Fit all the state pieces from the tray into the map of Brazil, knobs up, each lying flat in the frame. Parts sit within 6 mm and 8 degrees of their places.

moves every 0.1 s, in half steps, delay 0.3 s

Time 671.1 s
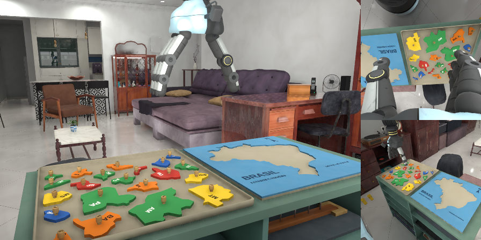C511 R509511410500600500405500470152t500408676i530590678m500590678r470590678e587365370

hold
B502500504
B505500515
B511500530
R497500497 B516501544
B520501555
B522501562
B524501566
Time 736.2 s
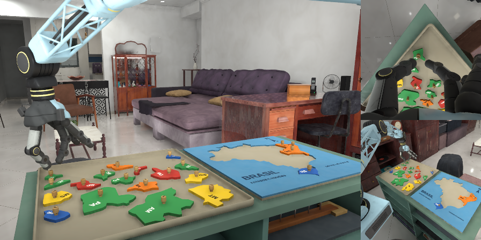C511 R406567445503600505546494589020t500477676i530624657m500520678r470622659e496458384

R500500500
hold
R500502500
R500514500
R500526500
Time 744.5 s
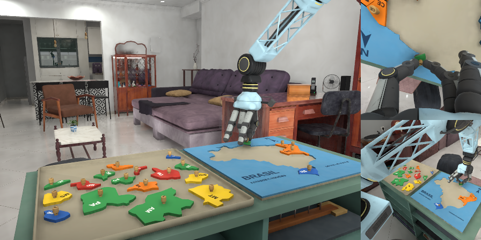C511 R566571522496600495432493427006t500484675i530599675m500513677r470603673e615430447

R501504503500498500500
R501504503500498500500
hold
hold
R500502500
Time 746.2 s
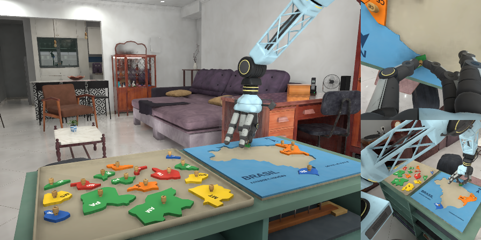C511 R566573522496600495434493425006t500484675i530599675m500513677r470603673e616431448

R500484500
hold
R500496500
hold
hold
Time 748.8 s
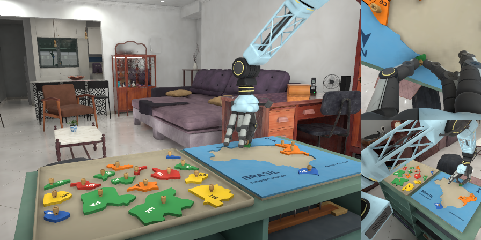C511 R566573522502600492434495425006t500485675i530599675m500514677r470603673e610433449

Rt500504498m500492497r500502499
Rt500501500m500499500r500501500
Rt500499500m500501500
hold
Rt500499500m500501500r500499501
Rt500499500i500502499m500501500r500500501
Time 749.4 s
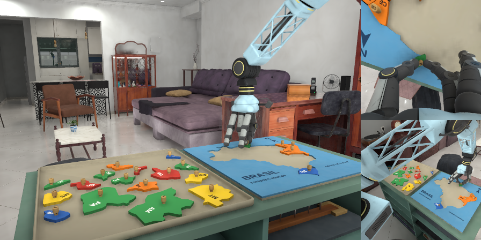C511 R566573522502600492434495425008t500484675i530599675m500515678r470603673e610433449

Rt500496500i500503498m500504500r500502499
Rt500495500r500503498
Rt500496500i500507496r500506496
Ri500514491m500502500r500512491
R500490500i500515490r500510493
R500476500t500499501i500513490r500514489
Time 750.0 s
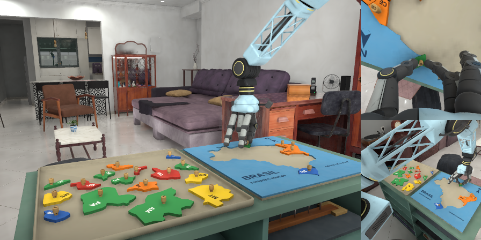C511 R566573522503600492434496425015t500480675i530601674m500519678r470605672e610433449

R495464496i500511491r500512490
R487462494502498501500r500508493
R469468486501494503500i500505496r500505496e497480491
R443480474499492502500r500506495e483486493
R421490465499492502500i500501499e464488493
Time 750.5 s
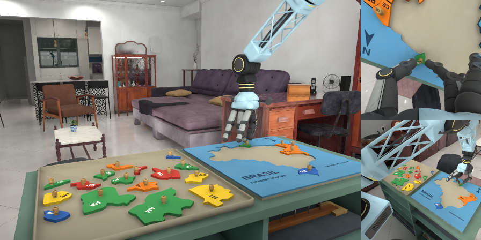C511 R565568522502600492434496425020t500477676i530621660m500521678r470616665e610428447

R404494459502494501500e452488493
R400498456502494501500r500505496e449492495
R400500456501492503500e447494494
R400500456501492503500r500505496
R400500456501492503500r500503497
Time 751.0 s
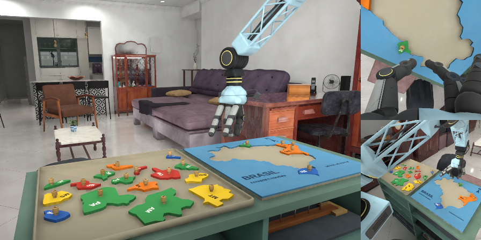C511 R546564514501600493439496421020t500477676i530624657m500521678r470619662e601425445

R400500456501492503500r500502498
R402500457499492504500r500502498
R400502456499492504500r500504496
R400506458501492503500
R406510460501492503500
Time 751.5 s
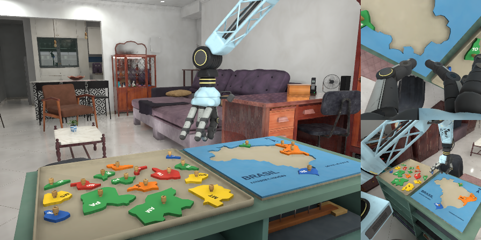C511 R522564503500600495445496417020t500477676i530624657m500521678r470622660e589424443

R417512464501492503500
R436512472501494503500
R456512480501496503500
R476508490501496503500
R490504497499498502500
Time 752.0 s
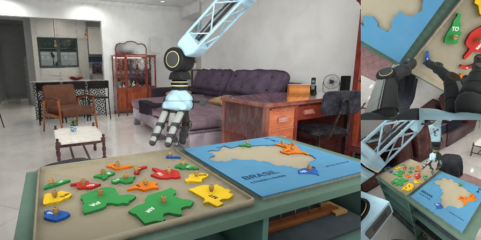C511 R495566492498600495452495413020t500477676i530624657m500521678r470622659e571429441

R498500499
hold
hold
hold
R502512501
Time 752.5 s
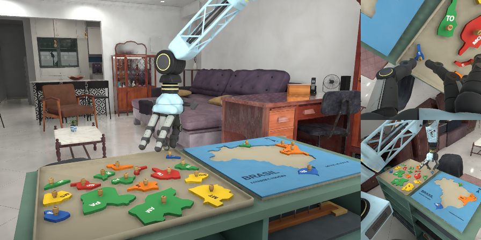C511 R490568490498600495453494412020t500477676i530624657m500521678r470622659e569430441

R502524501
R500528500
R500522500
hold
hold
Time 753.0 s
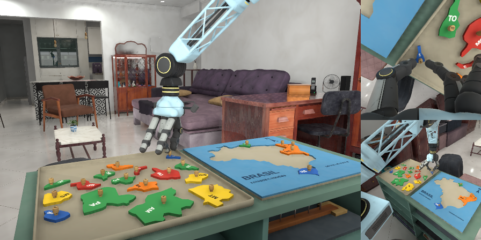C511 R491572490497600495453494412020t500477676i530624657m500521678r470622659e569432442

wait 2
Rt500502500m500499500r500503497
Rt500505500m500495500
Rt500505500
Rt500505500m500495500r500503497
Rt500505500m500495500
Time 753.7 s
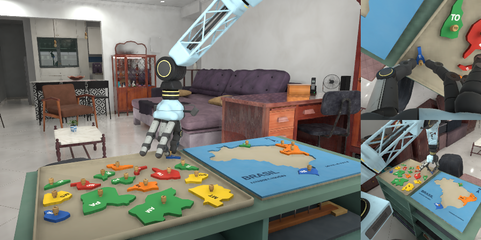C511 R491573490497600495453494412018t500479676i530624657m500520678r470622660e569433442

Rt500503499i500499501m500496499r500503497
Rt500507497i500494505m500490496r500500499
Rt500510495i500493506m500484492r500496503
R500498500i500492506m500484493r500494505
R500486500t500511496i500492506m500483493r500494504
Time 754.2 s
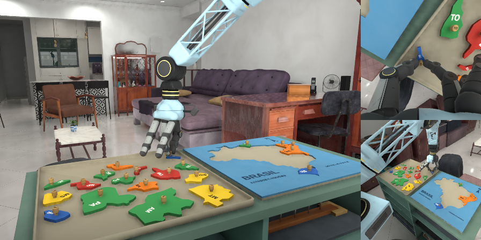C511 R491573490497600495453494412008t500483676i530624657m500515678r470620661e569433442

R501470498i500492506r500496503
R505458497500508500500i500492505r500497502
R511456497500516500500i500492505r500495503e518466489
R527464494500526500500i500492505r500497502
R543478488500534500500i500492505r500497502
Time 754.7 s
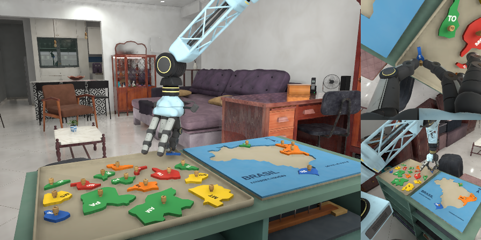C511 R491568489497600495451494413006t500485675i530611668m500514677r470611668e570429441

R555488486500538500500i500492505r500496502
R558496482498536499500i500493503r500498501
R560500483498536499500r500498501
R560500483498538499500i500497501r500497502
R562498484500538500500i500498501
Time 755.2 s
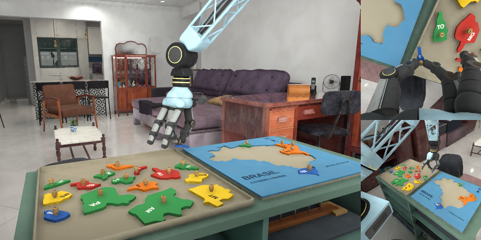C511 R501562487496600496430495429006t500485675i530600674m500514677r470605672e575420437

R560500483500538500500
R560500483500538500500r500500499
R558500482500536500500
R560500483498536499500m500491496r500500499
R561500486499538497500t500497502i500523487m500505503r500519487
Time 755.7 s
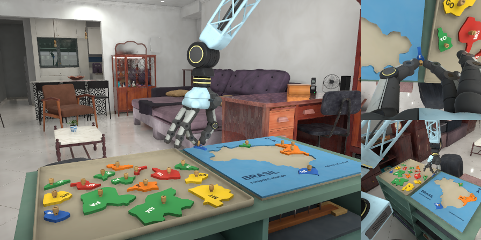C511 R518562482494600498408494461000t500488674i530595676m500507675r470601674e582408431

R560500483499538497500r500520487
R558498482500538500500i500519487r500519487
R560500483500538500500i500509493r500509492
R555500486500532500500i500505496
R530500491i500506495r500503497
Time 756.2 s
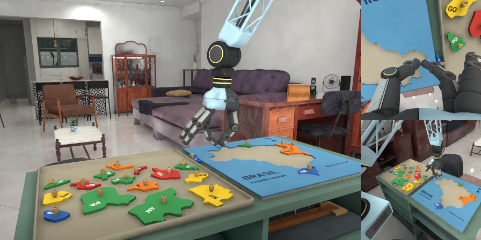C511 R533562478494600499401494492001t500487676i530615665m500511677r470619662e585402427

R507498498498504499500i500505496
Ri500504496m500501500
hold
Rr500505496
R498504499502502501500t500496500m500503500
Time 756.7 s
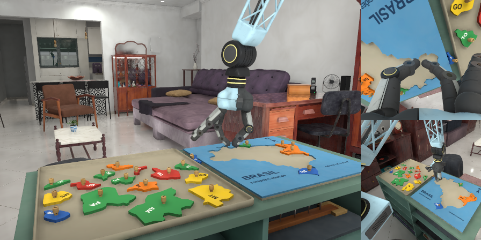C511 R541562476494600500401494510002t500486676i530622659m500512678r470621660e588398424

R494512500504508499500t500493500m500507500r500503497
R484512499509514499500t500491500m500508500
R475506500513518498500r500499500
R468500503516520497500t500496500
R463500503516522497500
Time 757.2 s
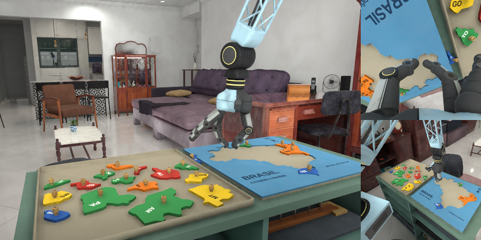C511 R540564476495600503401494516014t500481676i530624657m500518678r470625656e583398423

R458500501514522496500r500501500
R458500501514522494500r500500501e416502459
R458500501514522494500r500500501e419506458
R457500503514520494500e419510458
R457500503515520492500e416514453
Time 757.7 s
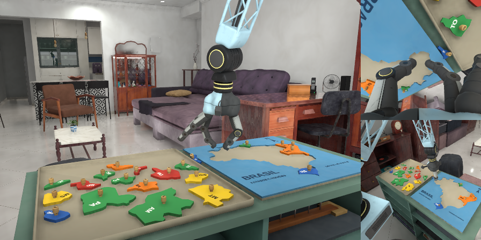C511 R530564477500599517406494534021t500477676i530624657m500521678r470626656e563397414

R457500503515522492500r500501499e411518449
R458500501515522492500
R457500503515520492500
R457502503514520490500
R457502503514522490500
